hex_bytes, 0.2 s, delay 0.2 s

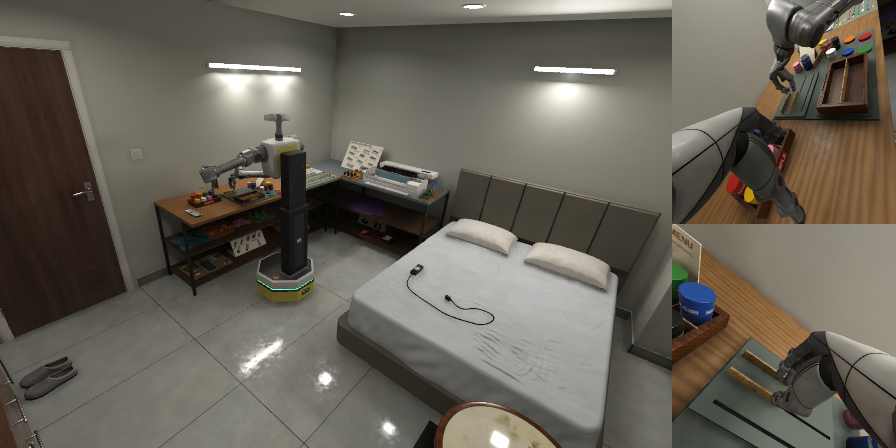R -943 1089 2988, 1 100 -1, -78 1 63, 18, tips 16 34 135, 25 67 135, 7 67 135, -11 43 72. L -996 997 2657, 0 100 0, 9 0 -100, 104, tips 9 10 133, 25 -112 135, 6 -113 135, -11 -113 131. Base. Camera 1179, 2 43 90, 100 -5 0

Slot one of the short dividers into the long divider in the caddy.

7FD7FA848800800800D428008008008008008008008008008008008008068007FC800800800000800800800800800800800800800800800800800800800
